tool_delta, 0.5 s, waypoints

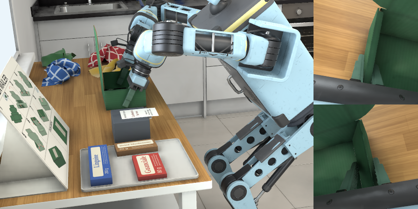R -179 525 1846, -47 88 -12, -16 4 99, 32. L -140 548 1620, -47 88 -8, -18 0 98, 9. Base. Camera 570, -1 33 95, 100 5 0

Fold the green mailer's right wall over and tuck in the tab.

R495510512497501498477 L497499508500501501499 B500500500
